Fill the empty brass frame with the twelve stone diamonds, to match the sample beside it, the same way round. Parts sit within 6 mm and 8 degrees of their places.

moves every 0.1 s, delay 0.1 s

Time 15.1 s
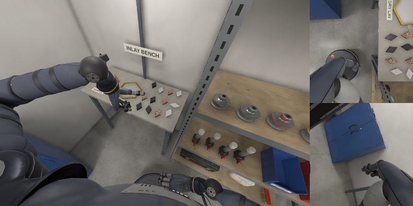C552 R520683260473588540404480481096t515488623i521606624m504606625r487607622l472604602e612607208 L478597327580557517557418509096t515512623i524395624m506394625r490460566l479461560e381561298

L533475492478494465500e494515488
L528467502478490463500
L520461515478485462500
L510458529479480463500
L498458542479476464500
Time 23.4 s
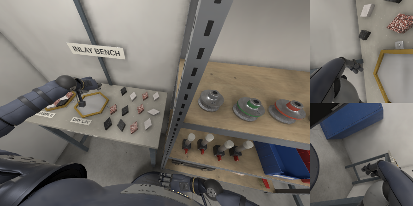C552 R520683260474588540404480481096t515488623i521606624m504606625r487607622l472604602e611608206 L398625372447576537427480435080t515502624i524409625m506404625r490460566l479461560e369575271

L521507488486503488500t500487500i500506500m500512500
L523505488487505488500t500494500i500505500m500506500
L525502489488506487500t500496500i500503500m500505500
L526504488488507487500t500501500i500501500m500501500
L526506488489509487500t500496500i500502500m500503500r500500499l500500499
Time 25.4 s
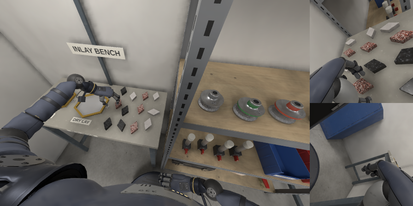C552 R520683260474588540404480481096t515488623i521606624m504606625r487607622l472604602e612608207 L431636358502600501405502470049t515485624i524421625m507421625r490460566l479461560e379589280

L508508518
L505513511
L501512504
L500507501
hold
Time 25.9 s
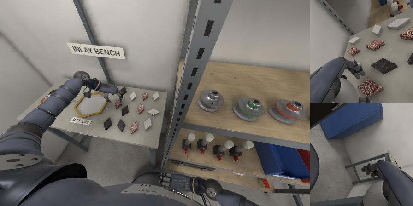C552 R520683260474588540404480481096t515488623i521606624m504606625r487607622l472604602e611608206 L434639365502600500405502469049t515485624i524421625m507421625r490460566l479461560e385593285

hold
L503502503500499500500
L505505506
L504509505500499500500
L501512502
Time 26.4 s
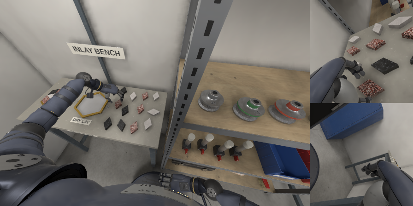C552 R520683260474588540404480481096t515488623i521606624m504606625r487607622l472604602e611608207 L435641366502600500405502469049t515485624i524421625m507421625r490460566l479461560e387594287

L500513500
L500512500
L500510500
L500508500t500496500i500504500m499504500
L501505500t500495500i500505500m499505500
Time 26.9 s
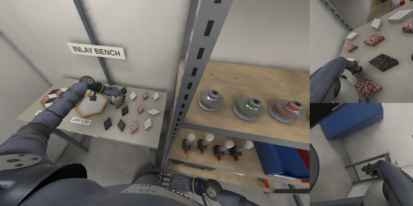C552 R520683260474588540404480481096t515488623i521606624m504606625r487607622l472604602e611608206 L436647367502600501405502468049t515485624i524421625m507421625r490460566l479461560e389596287

L501503500t500495500i500505500m500505500
L500501500t500496500i500505500m500505500
Li500501500m500501500r500500499
Lt501492499i499504500m500503499r500499498l500500498
Lt501485497i499506499m500506498r500500497
Lt501485497i499507499r500500497l500500497
Lt501483497i499509498m500509498r500500497
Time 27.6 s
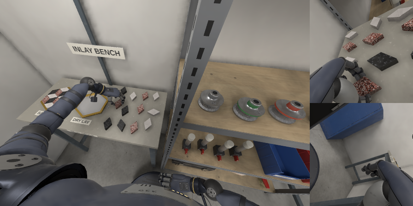C552 R520683260474588540404480481096t515488623i521606624m504606625r487607622l472604602e611608206 L436649367502600501405502468038t515480624i524427626m506427625r490460564l479461558e389597287

L500499500i499510498r500500497l501500497
L500493500r500500497
L499485500500499500500r500500497l501499498
L493478499500496500500i499509498r500499497l500500498
L484476498500493500500
L471481497500491500500t501483496r500499497l500500498
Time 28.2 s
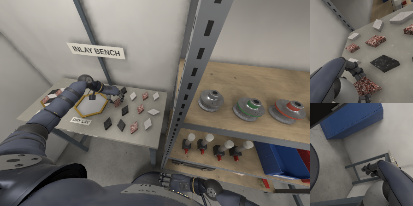C552 R520683260474588540404480481096t515488623i521606624m504606625r487607622l472604602e611608206 L434643366502600501406502465037t515480625i523428626m507428625r490460559l479460554e387595286

L460489497500491500500
L456496497500491500500
L455499496500491500500r499499499l500499499
L455500496500492500500
L455500496500492500500
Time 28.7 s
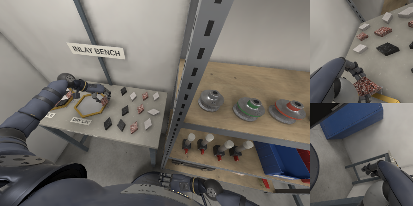C552 R520683260474588540404480481096t515488623i521606624m504606625r487607622l472604602e612608206 L414638365502600501414502450037t515480624i523428625m507428625r490459557l479460552e377588278

L455500496499491500500r500498499l500499499
L455499496499491500500
L455500497500491501500
L457501497500491501500e494491493
L463501497500491500500e495492495
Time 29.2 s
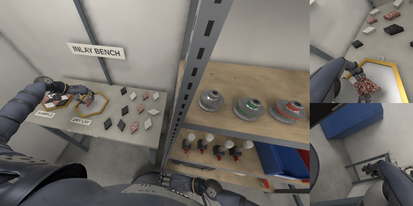C552 R520683260474588540404480481096t515488623i521606624m504606625r487607622l472604602e612608206 L388638363501600501423502436037t515480624i523428625m507428625r490457556l478458551e372582272

L469502497500492500500e496494496
L478504498500493501500
L487506498500494501500
L494504499
hold
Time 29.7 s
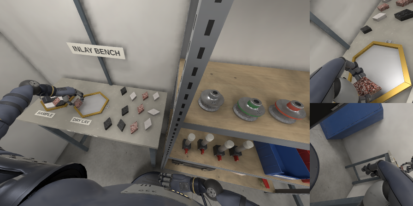C552 R520682260474588540404480481096t515488623i521606624m504606625r487607622l472604602e612607206 L373640362501600501433502425037t515480624i523428625m507428625r490457556l478458551e370580270

hold
hold
L501505500
L502510500500501500500
L500511500
L498510499t501487498i500506499m499506498
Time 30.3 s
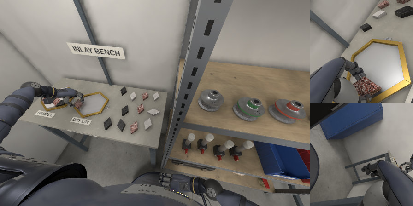C552 R520682260474588540404480481096t515488623i521606624m504606625r487607622l472604602e612607206 L373642362501600501433501425037t515480624i523428625m507428625r490457556l478458551e371581270

L498508499t500496500i500502500m500502500
L500505499t500501500i500499500m500499500
L500501500t500502500i500498500m500498500
L500500500t500503500i500496500m500497500
Lt500504500i500496500m500496500
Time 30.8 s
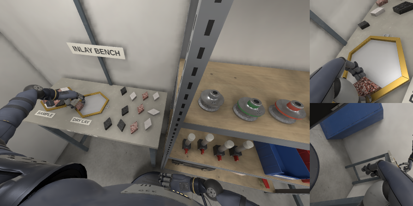C552 R520682260474588540404480481096t515488623i521606624m504606625r487607622l472604602e612607206 L372646362501600501433502426041t515482625i524426626m506426626r490457556l478458551e372584271

Li500496500m500495500r500502504l500502504
Lt500502500m500497500l500501503
Lr500502507l501502506
L500499500500501500500l501501503
L501492500500503500500t500499500l500500502
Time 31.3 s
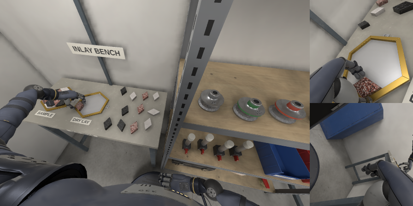C552 R520682260474588540404480481096t515488623i521606624m504606625r487607622l472604602e612607206 L372646362501600501433502426049t515486625i524422626m506421626r490459560l478460554e372584271

L503485500500505500500r500500502l500500502
L512479499500506500500r500500502
L523479499500506500500r500500502
L535486498500506500500l501500502
L545493497500506500500r500501501
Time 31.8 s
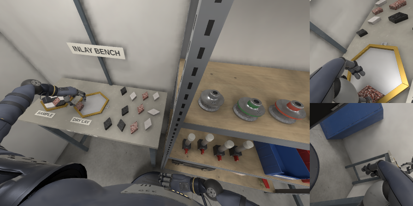C552 R520682260474588540404480481096t515488623i521606624m504606625r487607622l472604602e612607206 L378638362501600501427501432049t515485625i524422626m506421626r490459565l478461558e371580270

L550498497500507500500
L550500497500507499500
L549500498500506499500e504505505
L549500498500506500500
L550499498500506500500
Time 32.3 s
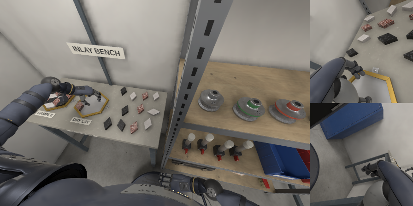C552 R520682260474588540404480481096t515488623i521606624m504606625r487607622l472604602e612608206 L404637360501600501419501442049t515485625i524422626m506421626r490460566l479461559e371582270

L550499497500506499500
L549500497500507499500
L549500497500507499500
L549500498500506500500
L550500498500506500500
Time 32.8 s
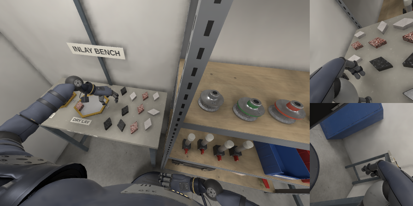C552 R520683260474588540404480481096t515488623i521606624m504606625r487607622l472604602e611608206 L432637358501600501412501452049t515485625i524422626m506421626r490460566l479461560e378589277

L550499498500506499500
L549499497500506500500
L548500497500506500500
L546501497500506499500
L539502498500506499500
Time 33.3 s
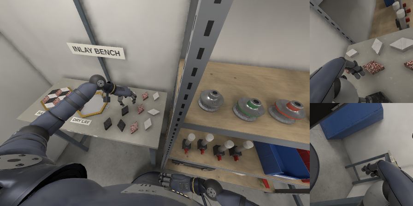C552 R520683260474588540404480481096t515488623i521606624m504606625r487607622l472604602e611608206 L459637357501600500407501463049t515485625i524422626m506421626r490460566l479461560e390598287

L531504499500506500500
L521506499500506500500
L512506499500504500500
L505504499501502500500
hold
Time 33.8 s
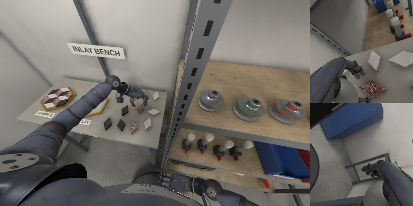C552 R520683260474588540404480481096t515488623i521606624m504606625r487607622l472604602e611608206 L475639356501600500404501473049t515485625i524422626m506421626r490460566l479461560e399602293

hold
L500500500
L500502500
L500512501
L499522501499500499500
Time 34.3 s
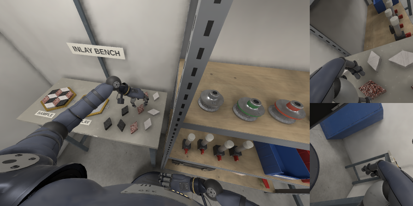C552 R520683260474588540404480481096t515488623i521606624m504606625r487607622l472604602e611608206 L475640356501600501404501473049t515485625i524422626m506421626r490460566l479461560e400602293

L499520500
L500512500t500495500i500505500m500505500
L500506500m500506500
L500503499t500495500i500505500m500506500
Lt500495500i500505500m500505500
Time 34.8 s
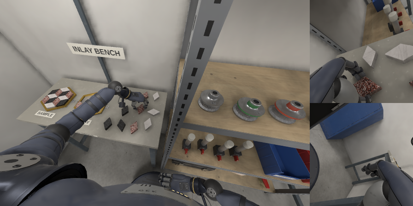C552 R520683260474588540404480481096t515488623i521606624m504606625r487607622l472604602e611608206 L475648356502600500404502473041t515482625i524426626m506426626r490460566l479461560e401605291

L500501500t501495499i500503499m500503499
Lt501488498i499505499m500505498r500499498l500500498
Lt502483496i499507498m500507497r500500497
Ll501500497
Lt502483497i499509499m499508498r500500497
L500499500t501484497r500500497l501499498
L500493500l500500498
